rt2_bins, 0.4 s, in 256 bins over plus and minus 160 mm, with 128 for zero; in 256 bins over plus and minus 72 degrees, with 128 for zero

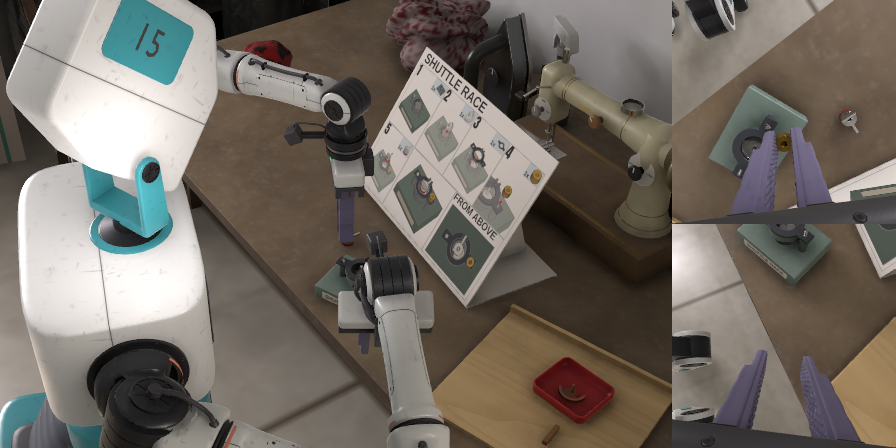R 405 10 111, 11 42 -90, 97 -26 0, 37. L 424 280 114, 0 0 -100, 16 99 0, 16. Camera 71 -966 1189, 20 75 -63, 97 -26 0

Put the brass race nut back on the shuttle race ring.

0 128 128 128 128 128 128 181 149 89 127 128 128 155 255
